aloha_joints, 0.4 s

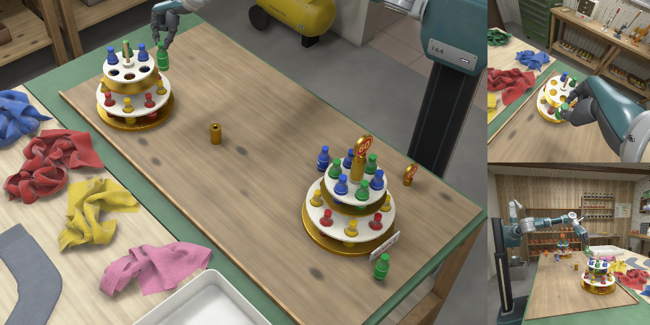R joints 126 68 -119 74 -119 85 -78, 574 -588 284, 34 -2 -94, -5 -100 0, 5, tips 16 32 125, 16 60 126, 7 44 65, -10 42 58, -22 41 53. Torso joints 618. Base. Camera 1438 346 1193, -53 -41 -74, -61 79 0
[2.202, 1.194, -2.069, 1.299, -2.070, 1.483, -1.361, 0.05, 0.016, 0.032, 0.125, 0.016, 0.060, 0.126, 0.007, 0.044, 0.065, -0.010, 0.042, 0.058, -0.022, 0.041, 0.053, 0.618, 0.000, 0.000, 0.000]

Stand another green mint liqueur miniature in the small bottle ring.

[2.106, 1.175, -2.057, 1.043, -2.047, 1.324, -1.495, 0.00, 0.017, 0.039, 0.123, 0.017, 0.052, 0.124, 0.007, 0.044, 0.065, -0.011, 0.042, 0.058, -0.021, 0.040, 0.053, 0.618, 0.000, 0.000, 0.000]
